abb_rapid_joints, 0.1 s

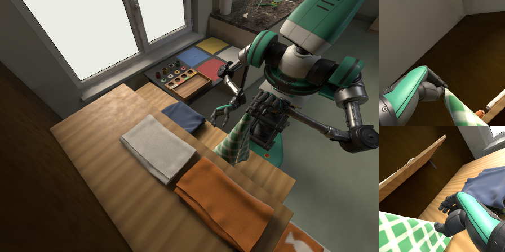R joints 13 41 -38 133 -36 -65 150, 515 -135 189, 83 51 -21, 52 -85 1, 32, tips 15 23 124, 21 70 125, 4 70 125, -12 70 121, -28 72 109. L joints 82 38 -71 117 -42 -60 80, 592 29 488, 100 -7 0, 2 22 -98, 0, tips 14 -52 121, 22 -54 127, 5 -51 128, -12 -47 122, -28 -49 109. Torso joints 223. Base. Camera 994 158 949, -39 -43 -81, -69 72 -6
T_ROB_R: MoveAbsJ [12.9,41.1,-37.6,133.2,-35.7,-65.1,150.4], vmax, fine, tool0;
T_ROB_R: g_MoveTo 31.9;
T_ROB_R: Set_thumb [14.8,23.2,124.3];
T_ROB_R: Set_index [20.7,70.1,125.3];
T_ROB_R: Set_middle [4.0,70.1,125.0];
T_ROB_R: Set_ring [-12.4,70.1,121.5];
T_ROB_R: Set_little [-27.5,72.4,108.9];
T_ROB_L: MoveAbsJ [81.6,38.5,-70.8,117.0,-42.5,-59.8,79.9], vmax, fine, tool0;
T_ROB_L: g_MoveTo 0.0;
T_ROB_L: Set_thumb [14.0,-51.9,120.9];
T_ROB_L: Set_index [22.2,-53.8,126.7];
T_ROB_L: Set_middle [5.4,-51.1,127.9];
T_ROB_L: Set_ring [-12.3,-46.6,121.8];
T_ROB_L: Set_little [-28.0,-49.2,109.0];
Set_torso [223.2];
Set_base [0.0,0.0,0.0];

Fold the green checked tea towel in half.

T_ROB_R: g_MoveTo 32.3;
T_ROB_R: Set_thumb [14.8,23.3,124.3];
T_ROB_R: Set_index [20.5,70.3,125.4];
T_ROB_R: Set_middle [4.0,70.7,124.9];
T_ROB_R: Set_little [-27.3,72.1,108.7];
T_ROB_L: Set_thumb [17.5,-65.9,113.9];
T_ROB_L: Set_index [19.2,-35.3,119.2];
T_ROB_L: Set_middle [5.2,-39.6,121.4];
T_ROB_L: Set_little [-27.9,-49.9,109.0];
Set_base [-0.1,0.0,0.0];
